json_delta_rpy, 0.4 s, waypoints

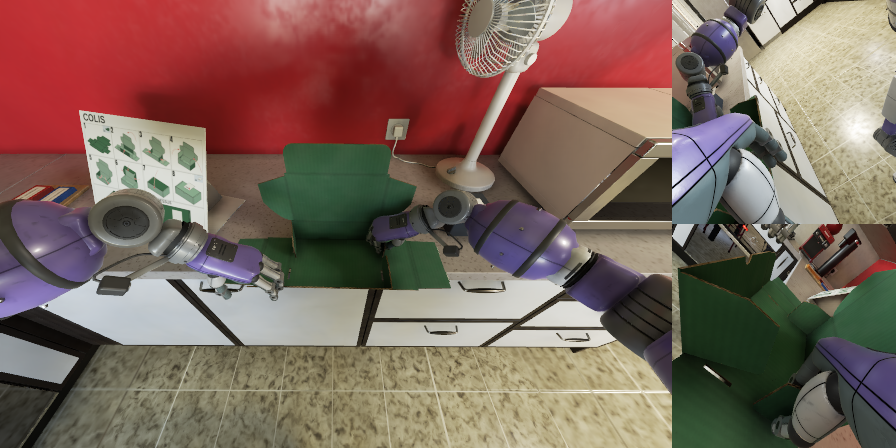R 501 -116 908, 23 8 -97, 7 99 10, 0, tips 12 35 124, 20 47 124, 4 50 124, -13 51 123. L 331 163 987, 2 0 -100, -3 100 0, 75, tips 16 -2 124, 21 -91 125, 4 -92 125, -13 -92 121. Base. Head 0 46. Camera 129 0 1387, 69 0 -72, 0 -100 0

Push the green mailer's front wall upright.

{"right": {"position": {"x": -0.9, "y": -0.6, "z": -13.7}, "rotation": {"roll": -2.6, "pitch": -7.5, "yaw": -0.1}, "thumb": {"thumb_x": 4.5, "thumb_y": 16.9, "thumb_z": -5.3}, "index": {"index_x": 0.2, "index_y": -7.7, "index_z": -2.9}, "middle": {"middle_x": 0.6, "middle_y": -2.7, "middle_z": -1.2}, "ring": {"ring_x": 1.4, "ring_y": -4.7, "ring_z": -2.2}}, "left": {"position": {"x": 15.6, "y": -11.8, "z": -36.9}, "rotation": {"roll": 0.0, "pitch": 0.7, "yaw": -0.1}, "thumb": {"thumb_x": -0.1, "thumb_y": 0.1, "thumb_z": 0.0}, "index": {"index_x": 0.1, "index_y": -0.6, "index_z": -0.1}, "middle": {"middle_x": 0.0, "middle_y": 0.3, "middle_z": 0.0}, "ring": {"ring_x": 0.0, "ring_y": 0.2, "ring_z": 0.0}}, "base": {"forward": 0.1, "left": -0.1, "turn_left": 0.0}}
